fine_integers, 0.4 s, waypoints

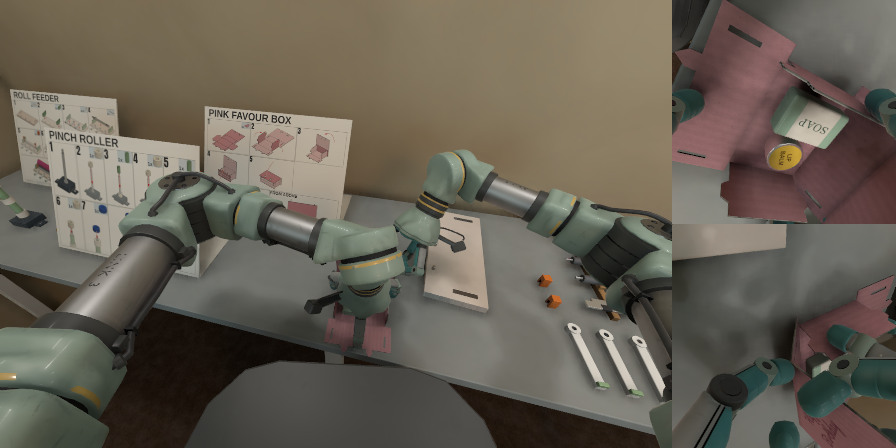R 475 -102 48, -35 40 -85, -57 63 53, 10, tips 0 0 146, 17 9 108, -17 10 108. L 392 -34 34, 26 -3 -96, 58 81 13, 123, tips 0 70 147, 60 -35 147, -60 -35 146. Base. Head 3 42. Camera 109 3 514, 74 4 -67, 5 -100 0
47531,-10230,4753,10165,-26589,-7641,951,0,-9,14594,1652,918,10824,-1661,980,10816,39246,-3397,3407,8974,27359,743,12345,0,7046,14673,6036,-3458,14655,-5972,-3487,14640,0,0,0,506,7338

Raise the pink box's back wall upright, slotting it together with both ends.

45643,-10061,5456,10172,-26571,-7642,976,0,-10,14695,1656,931,10878,-1657,967,10882,39297,-3369,3136,8921,27246,798,12201,0,7074,14676,5951,-3454,14712,-5944,-3460,14644,0,7,1,497,7337
